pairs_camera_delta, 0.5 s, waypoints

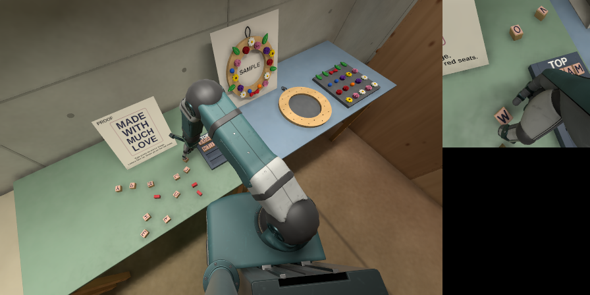R -189 38 1002, -38 75 54, 27 -47 84, 25, tips 15 19 124, 15 75 126, 6 43 74. Base. Camera 945, 0 -49 -87

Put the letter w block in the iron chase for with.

position x=-6 y=+4 z=-2 rotation rx=+22.4 ry=-19.7 rz=-44.2 grip=+1 thumb thumb_x=+0 thumb_y=+0 thumb_z=+0 index index_x=+0 index_y=+0 index_z=+0 middle middle_x=+0 middle_y=+0 middle_z=+0 | base forward=+0 left=+0 turn_left=+0.0
